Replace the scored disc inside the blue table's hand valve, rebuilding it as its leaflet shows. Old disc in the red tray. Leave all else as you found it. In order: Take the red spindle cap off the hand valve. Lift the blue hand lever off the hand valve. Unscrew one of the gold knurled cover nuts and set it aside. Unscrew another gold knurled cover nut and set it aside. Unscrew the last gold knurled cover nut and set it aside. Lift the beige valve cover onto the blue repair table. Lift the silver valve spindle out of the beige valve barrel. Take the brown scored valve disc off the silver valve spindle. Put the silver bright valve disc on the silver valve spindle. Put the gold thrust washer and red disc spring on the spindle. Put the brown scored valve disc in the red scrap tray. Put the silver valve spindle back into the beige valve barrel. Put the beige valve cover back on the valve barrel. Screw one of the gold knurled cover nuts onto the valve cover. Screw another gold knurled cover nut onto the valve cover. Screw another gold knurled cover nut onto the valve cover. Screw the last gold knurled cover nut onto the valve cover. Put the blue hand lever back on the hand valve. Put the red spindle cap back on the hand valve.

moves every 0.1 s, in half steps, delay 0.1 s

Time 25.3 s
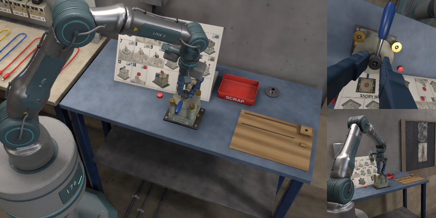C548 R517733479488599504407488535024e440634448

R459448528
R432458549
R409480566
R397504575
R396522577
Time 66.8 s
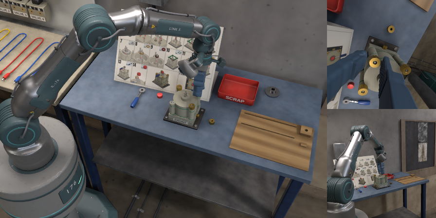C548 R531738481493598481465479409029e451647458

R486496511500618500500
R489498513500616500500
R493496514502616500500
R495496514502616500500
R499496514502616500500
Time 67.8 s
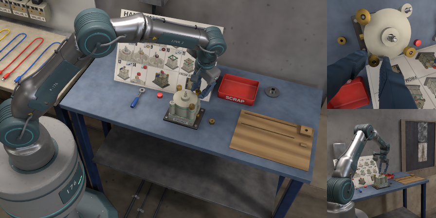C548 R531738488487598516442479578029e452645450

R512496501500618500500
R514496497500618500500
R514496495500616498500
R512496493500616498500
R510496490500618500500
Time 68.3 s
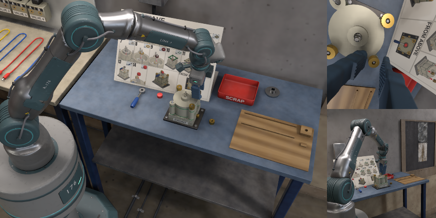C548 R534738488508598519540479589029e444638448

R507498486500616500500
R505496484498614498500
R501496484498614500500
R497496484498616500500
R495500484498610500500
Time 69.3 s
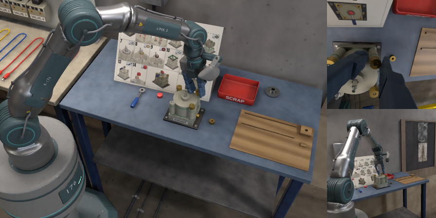C548 R535739482518598489581479445029e443639455

R498500500500500500471
hold
hold
hold
hold
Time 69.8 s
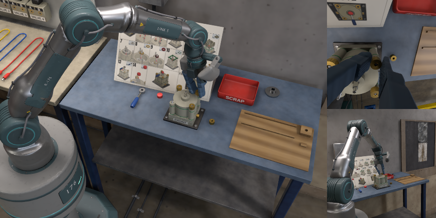C548 R535740482517598488581480445019e443639455

hold
R500498500500496498500
R502498502500462498500
R502498508502416500500
R502498510502392500500
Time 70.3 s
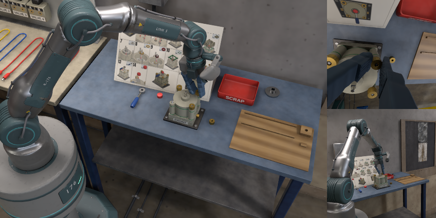C548 R535740483519598491589479460018e443638455

R501498512500388500500
R498498510500388498500
R494498510500388498500
R492498510502386498500
R490498510502384498500
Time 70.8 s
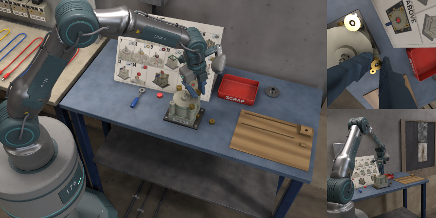C548 R535740486517598511581480554018e442636450

R488498509502382498500
R486498507502382498500
R486498503502382500500
R486498501502384500500
R486498499502384500500
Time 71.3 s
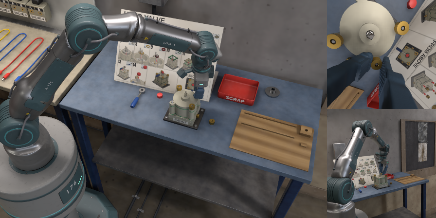C548 R533740487498598520493480598018e447640448

R486498497502382500500
R488498495502382500500
R488498493502382500500
R490498490502382500500
R493498488502382500500
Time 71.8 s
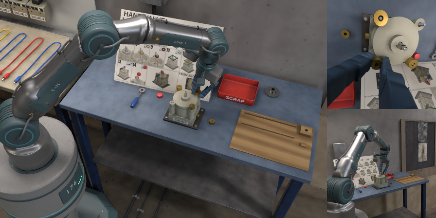C548 R530740485482598508411480542018e454648451

R495498488502384502500
R497498488500384502500
R499498488500382500500
R504498490500382500500
R506500490500382500500
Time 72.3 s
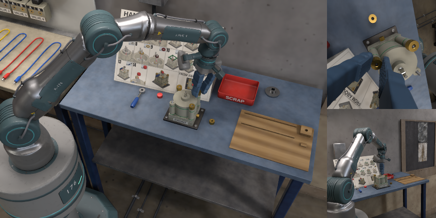C548 R530740482484598488420480443018e455650456

R506500492500382500500
R508500494500382500500
R508500498498384500500
R506500498498412500500
R502500500498458500500
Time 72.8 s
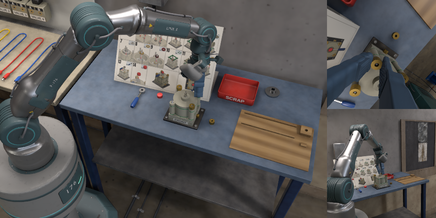C548 R533740481503598480508480402018e449645458

hold
hold
R498500498500500500510
hold
hold
hold
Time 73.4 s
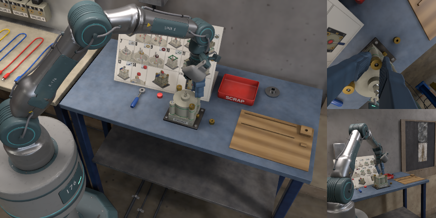C548 R533740481504598480518480404028e448644458

R496496500500504500500
R494490496500518500500
R492484494500538500500
R488486495500572500500
R484494499500600500500
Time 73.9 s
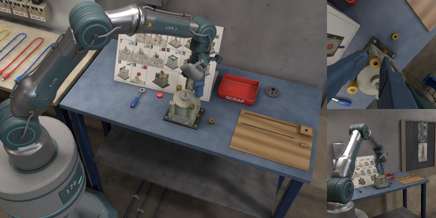C548 R532738481500598479499479402028e449644458

R484498505500614502500
R484496507500618502500
R486496509500618500500
R488496511500616500500
R491498514502616500500
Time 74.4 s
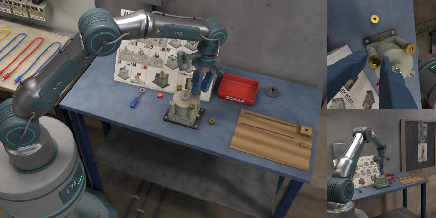C548 R529738482483598489415480451028e454649456

R495498514502618500500
R499496514500618500500
R501496514500616500500
R505498514502616500500
R507496512502616500500
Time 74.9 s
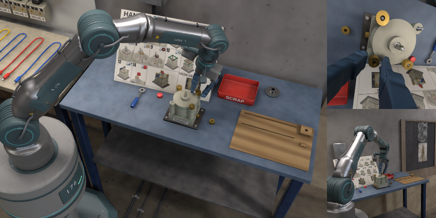C548 R529738486482598510416480551028e454648452

R510496508502616500500
R512496505500618498500
R512496501500618498500
R512496499500616498500
R514496495500616500500
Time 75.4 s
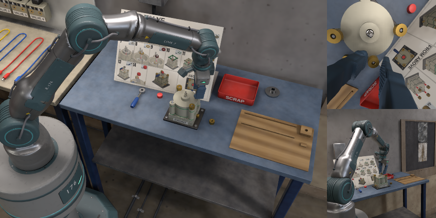C548 R533738488501598521504479598028e448641449

R512496493500618500500
R510496490500618498500
R507498488498616498500
R505496486498614500500
R503498484500614500500
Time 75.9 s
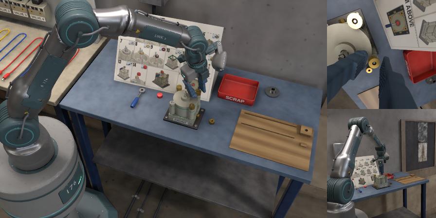C548 R536738486518598510587479545028e442636450

R499496484500614498500
R495498484498614500500
R491504488498598500500
R492510490498574500500
R492508494500542500500
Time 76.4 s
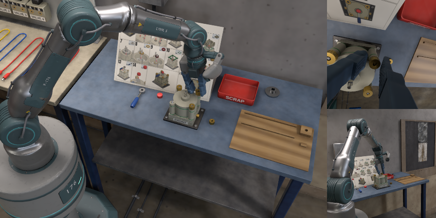C548 R536739483519598491587479455028e442638454

hold
hold
hold
R498502500500500498472
hold
hold
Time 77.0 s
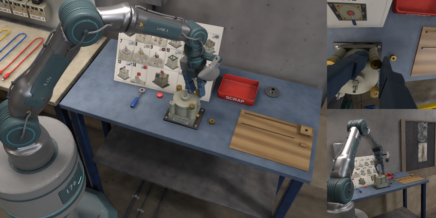C548 R535740482517598489581479445025e443639455

R500498498
R500498500500474500500
R502498506500430500500
R502498510500396500500
R500498510500388500500
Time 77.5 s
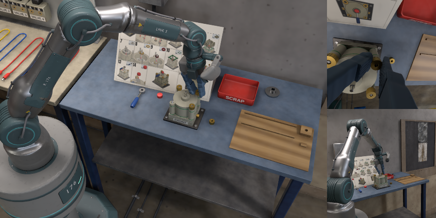C548 R535740483519598492591479464019e442638454

R498498510500388500500
R494498510500388498500
R492498510502388498500
R490498508502386500500
R488498509502384498500
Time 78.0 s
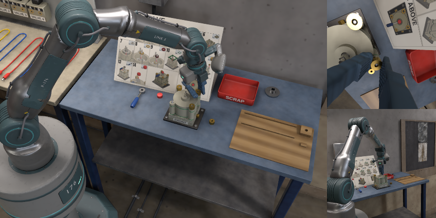C548 R535740486516598512579480558019e442637449

R488498505502384498500
R486498503502384498500
R486498501502384500500
R486498499502384500500
R486498497502382500500
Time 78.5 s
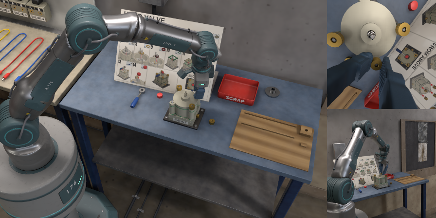C548 R532740487498598520489480597019e448641448

R488498495502382500500
R490498492502384500500
R492498490502384500500
R493498488502384500500
R495498488500384500500
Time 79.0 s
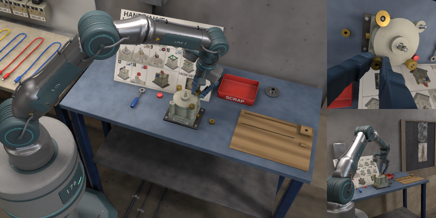C548 R530740485481598508410480538019e455648452

R497500488500382500500
R499500488500382500500
R504500490500384500500
R506500490500384500500
R506500492498384500500
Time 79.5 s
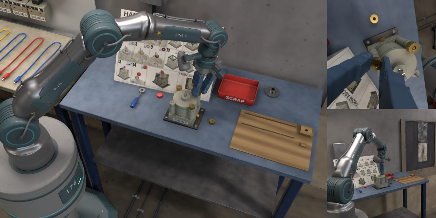C548 R530740482484598488423480440019e455650457

R508500494498384500500
R508500496498384500500
R508500498498400500500
R504500500498444500500
R500500498498482500500
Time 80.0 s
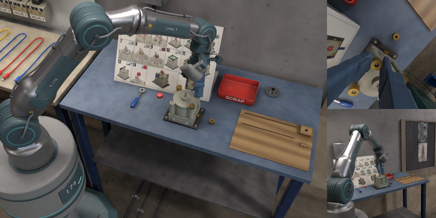C548 R533740481503598480510480403019e449645458

hold
hold
R498500498500500500510
hold
R496500498498502500500
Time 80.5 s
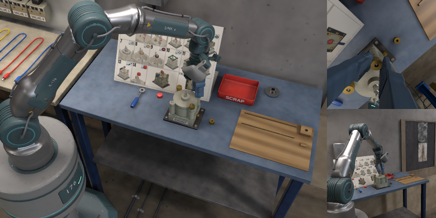C548 R533740481504598480519480404019e448644458

R496498500
R496494498500506500500
R494488496500520500500
R492484494500546500500
R488488497500580500500
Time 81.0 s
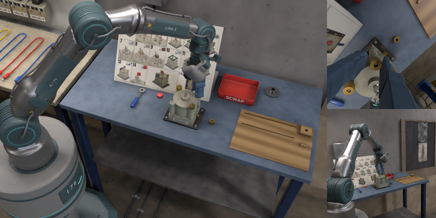C548 R533739481503598479513479403029e448644458

R486494501500604500500
R482496505500616500500
R482498507500618500500
R486496509500616500500
R491498512502616500500
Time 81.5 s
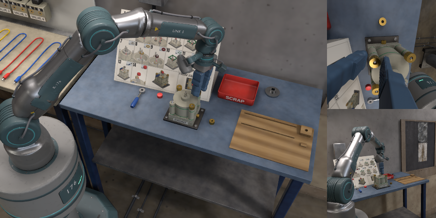C548 R530738482486598485431479430029e453649457

R493496514502616500500
R495496514502618500500
R499496514502618500500
R503498514500616500500
R505496512500616500500
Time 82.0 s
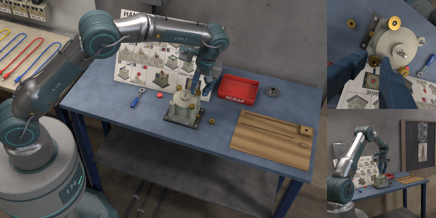C548 R529738485481598505406480526029e454648453

R507496512502616500500
R510496508502616500500
R512496503500618500500
R512496501500618498500
R512496499500616498500
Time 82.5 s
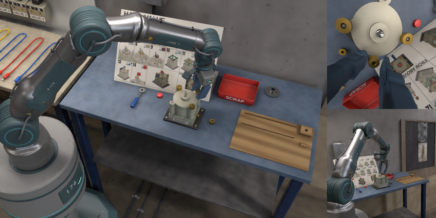C548 R532738488494598520477479595029e449642449

R512496495500616498500
R514498491500618500500
R510496490500618500500
R507498488500616500500
R505496486498614498500
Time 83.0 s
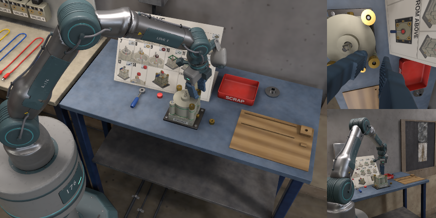C548 R536738487515598515572479566029e443637449

R501496484498614498500
R499496484498614500500
R495500482500610500500
R491508486498594500500
R490510492498570500500
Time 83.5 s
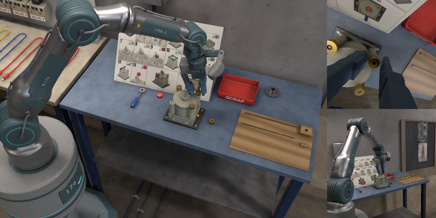C548 R536738483520598495594479473029e442637453

R494506496500536500500
hold
hold
R498502500498500500471
hold
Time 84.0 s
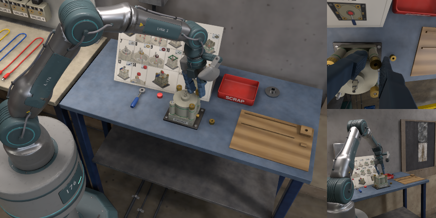C548 R535739482517598489581480445028e443639455

R498502500500500498500
hold
R500498498500498498500
R500498502500466500500
R502498506500420500500
